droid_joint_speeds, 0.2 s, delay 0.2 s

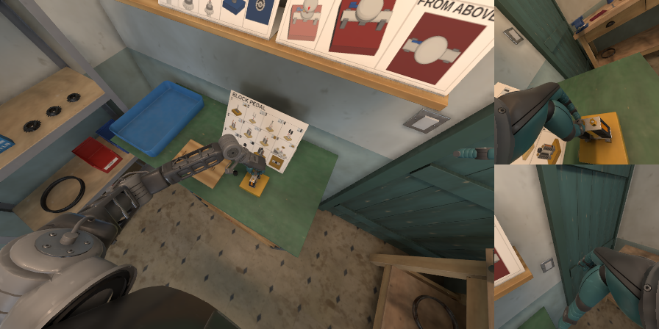R joints 113 61 -84 121 -115 98 -55, 539 -258 612, 49 29 -82, 50 -87 0, 96, tips 15 -12 123, 21 106 124, 4 106 125, -13 107 122. L joints 20 37 -35 101 59 -63 -32, 491 150 144, 1 1 -100, -46 89 0, 3, tips 16 -34 124, 16 -59 124, 7 -44 70, -10 -41 62. Torso joints 522. Base. Head 31 64. Camera 213 32 846, 38 22 -90, 51 -86 0

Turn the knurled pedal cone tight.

[0.00, 0.00, 0.00, 0.00, 0.00, 0.00, 0.00, 0.00, 0.000, 0.000, 0.000, 0.000, 0.000, 0.000, 0.000, 0.000, 0.000, 0.000, 0.000, 0.000, 0.71, -0.37, -0.45, -0.89, 0.52, -1.12, -1.96, 1.00, -0.006, -0.002, 0.002, 0.000, 0.005, 0.001, 0.000, 0.000, -0.005, 0.000, -0.003, -0.005, 0.000, 0.000, 0.000, 0.00, 0.00, 0.00]
